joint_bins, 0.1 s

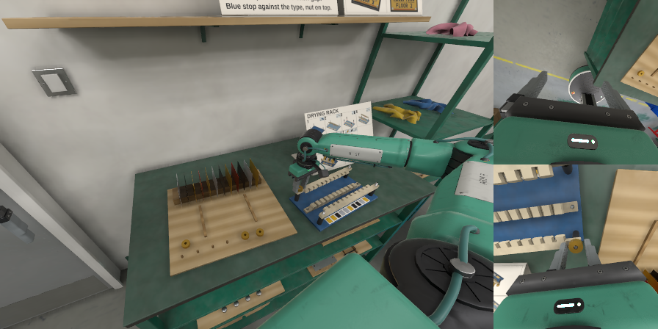R joints 75 83 -88 108 -95 79 -155, 473 -508 86, -1 1 -100, -1 100 1, 34. L joints 99 55 -88 107 98 -97 53, 553 288 264, 0 0 -100, 0 -100 0, 110. Torso joints 624. Base. Head -32 38. Camera 128 -46 627, 67 -41 -62, -53 -85 0

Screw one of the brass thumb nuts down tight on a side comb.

128 128 128 128 128 128 127 35 128 128 128 128 128 128 128 255 128 128 128 128 128 128
